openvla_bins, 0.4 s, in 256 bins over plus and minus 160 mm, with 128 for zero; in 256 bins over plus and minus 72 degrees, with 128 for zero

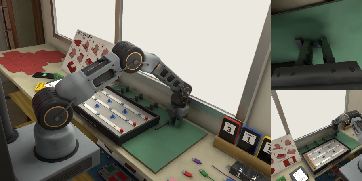R 192 157 1172, -6 88 47, 69 38 -62, 24. Base. Camera 698, 6 -88 -47

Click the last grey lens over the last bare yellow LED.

128 128 128 128 128 128 0 128 128 128
